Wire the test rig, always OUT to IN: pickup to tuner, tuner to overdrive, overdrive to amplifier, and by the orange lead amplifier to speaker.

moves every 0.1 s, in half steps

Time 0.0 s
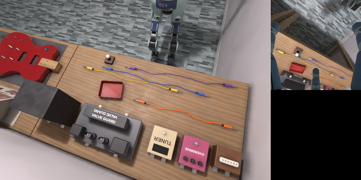C567 R450629445499600500597501476142t500418647i571541647m429541647e518538493

Rt500501500i499500500m501500500
Rt500512500i490494500m510494500
R500500497
R499500496t500511499i491495499m509495499
Rt500507499i491495499m509495499
Rt500506500i490495500m510495500
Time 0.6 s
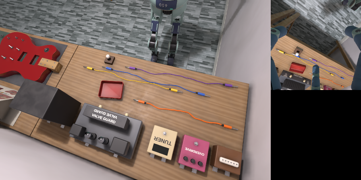C567 R450629444499600500597501476119t500432646i558534647m442534647e518538492

Rt500505500i490494500m510494500
Rt500506500i489494500m511494500
Rt500507500i490494500m510494500
Rt500508500i490494500m510494500 B506500500
Rt500508500i490494500m510494500 B516499500
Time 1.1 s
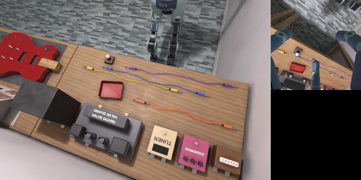C567 R450629444499600499597501476089t500442647i543525647m457525647e518538492

Rt500508500i490494500m510494500 B529498500
Rt500509500i490494500m510494500 B541497500
Rt500510500i490494500m510494500 B550497500
Rt500512500i490494500m510494500 B558496500
Rt500512500i489494500m511494500 B562496500
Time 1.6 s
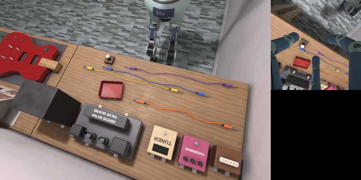C567 R443629422499600499597501476057t500457647i529517647m471517647e511538470

Rt500512500i490494500m510494500 B564496500
Rt500512500i495497500m505497500 B563496500
Rt500512500i496497500m504497500 B559497500
Rt500506500i498499500m502499500 B554497500
Rt500508497i486492494m514492494 B546497501
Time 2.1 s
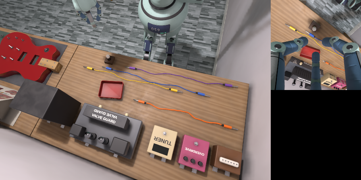C567 R433629390499600500597501476031t500475647i519511647m481511647e501538438

Rt500503500i499500500m501500500 B537497501
Rt500510496i488493494m512493494 B525498500
Rt500500501i506503502m494503502 B513499500
Rt500500501i505503502m495503502
hold
